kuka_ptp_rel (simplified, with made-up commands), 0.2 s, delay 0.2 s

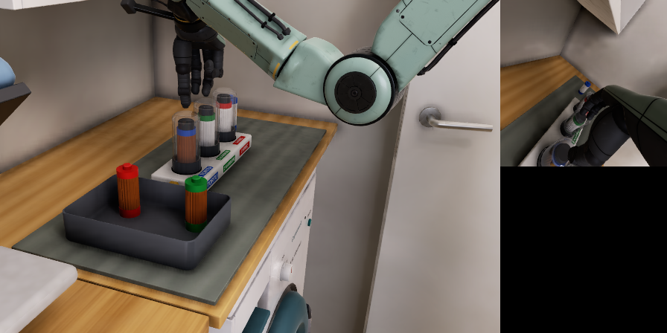R joints -13 27 91 -37 -104 62, 681 25 200, 2 0 -100, 46 -89 1, 69, tips 19 12 149, 31 99 150, 8 100 150, -14 48 79. Torso joints 825. Camera -35 692 474, 59 -70 -41, -75 -66 4

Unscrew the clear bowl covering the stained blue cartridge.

PTP_REL {A1 -0.90, A2 -0.13, A3 0.17, A4 -0.40, A5 -0.36, A6 0.48}
GRIP(68.6)
